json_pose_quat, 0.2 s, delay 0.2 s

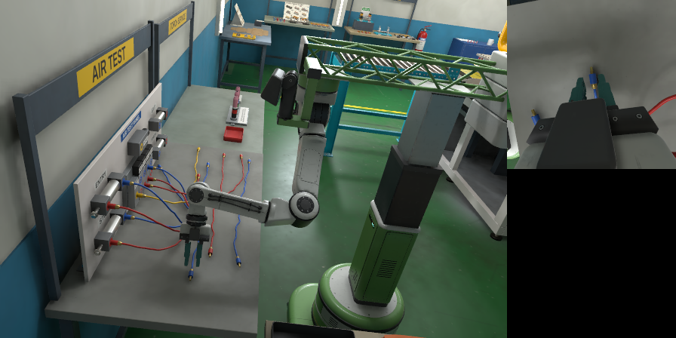R 675 379 52, -3 50 -87, 100 7 1, 26. Base. Camera 545 1331 953, -2 -87 -49, -99 -4 12
{"arm": {"position": [0.675, 0.379, 0.052], "rotation": [0.186, -0.657, -0.708, -0.178], "gripper": 0.026}, "base": [0.000, 0.000, 0.000]}

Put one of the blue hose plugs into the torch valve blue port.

{"arm": {"position": [0.675, 0.379, 0.044]}}
